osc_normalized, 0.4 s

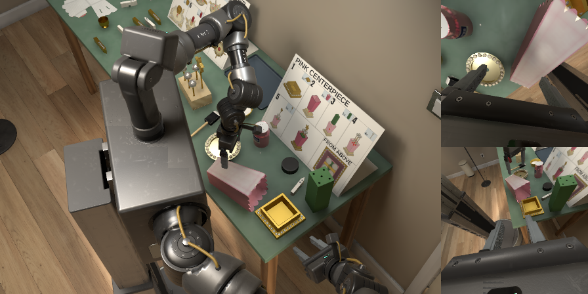R 374 -170 271, -26 78 -57, 95 31 0, 45. L 277 274 133, -4 -1 -100, -57 -82 3, 110. Base. Camera 91 -679 1565, 9 56 -82, 97 -24 -6

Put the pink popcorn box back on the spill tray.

[0.000, 0.000, 0.000, 0.000, 0.000, 0.000, 0.19, -0.090, -0.270, 0.009, 0.000, -0.066, -0.365, -0.99, 0.000, 0.000, 0.000]
